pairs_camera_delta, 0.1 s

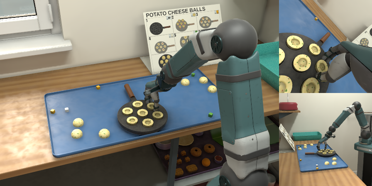R 51 47 1217, -1 82 57, -37 -53 76, 41, tips 15 19 125, 24 75 126, 7 76 125. Base. Camera 775, 1 -82 -57

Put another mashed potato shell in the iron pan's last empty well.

position x=+0 y=+2 z=+1 rotation rx=-0.1 ry=+0.0 rz=+0.0 grip=+4 thumb thumb_x=+0 thumb_y=-3 thumb_z=+0 index index_x=+0 index_y=+3 index_z=+0 middle middle_x=+0 middle_y=+0 middle_z=+0 | base forward=+0 left=+0 turn_left=+0.0
